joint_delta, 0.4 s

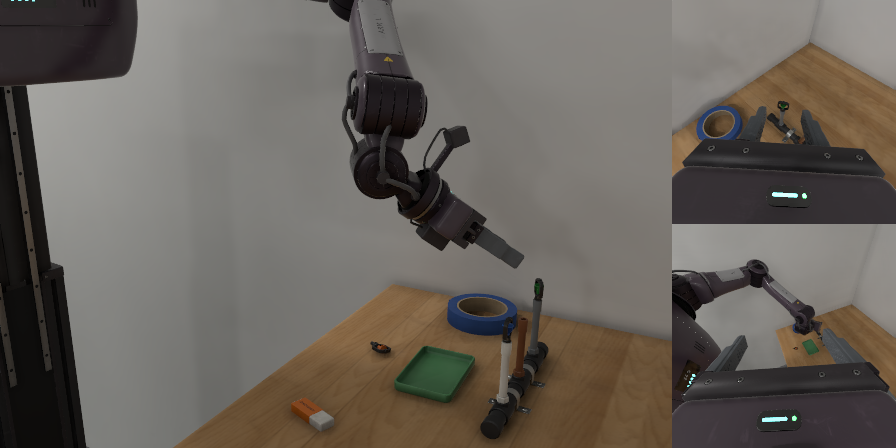R joints 47 72 -11 136 -53 36 -81, 363 -77 595, 11 91 -39, 98 -17 -10, 110. L joints 78 37 -114 87 -65 -63 8, 587 323 183, 59 57 -57, 69 -72 0, 50. Torso joints 905. Camera 885 -478 469, -56 78 -29, 82 58 -1

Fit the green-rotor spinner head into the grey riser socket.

R498500499500500499498500 L515496553559316495635500 T501
